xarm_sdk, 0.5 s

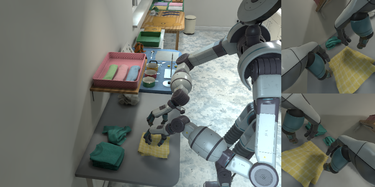R 543 104 848, 14 2 -99, 97 22 14, 36, tips 21 30 153, 30 86 155, 6 87 155. L 541 249 844, 14 -2 -99, -97 20 -14, 36, tips 21 -30 153, 30 -86 155, 6 -86 154. Base. Camera 456 1285 1892, 13 -82 -56, -99 -15 -1
right.set_servo_cartesian([542.8, 103.8, 847.7, 171.9, 0.4, 102.5])
right.set_gripper_position(254)
right.move_thumb(21.1, 30.4, 153.5)
right.move_index(29.8, 86.2, 155.0)
right.move_middle(5.7, 86.6, 154.8)
left.set_servo_cartesian([540.5, 248.8, 844.3, -172.0, 0.4, -101.5])
left.set_gripper_position(255)
left.move_thumb(21.2, -29.8, 153.2)
left.move_index(29.8, -85.9, 154.7)
left.move_middle(5.7, -86.0, 154.3)
base.move(0.0, 0.0, 0.0)

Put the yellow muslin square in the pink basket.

right.set_servo_cartesian([563.8, 105.8, 840.4, 174.6, -1.1, 102.9])
right.set_gripper_position(357)
right.move_thumb(21.1, 23.6, 153.5)
right.move_index(29.8, 92.9, 155.0)
right.move_middle(5.7, 92.3, 154.8)
left.set_servo_cartesian([562.6, 246.4, 837.3, -174.9, -1.0, -102.0])
left.set_gripper_position(351)
left.move_thumb(21.2, -22.8, 153.2)
left.move_index(29.8, -92.9, 154.7)
left.move_middle(5.7, -93.0, 154.3)
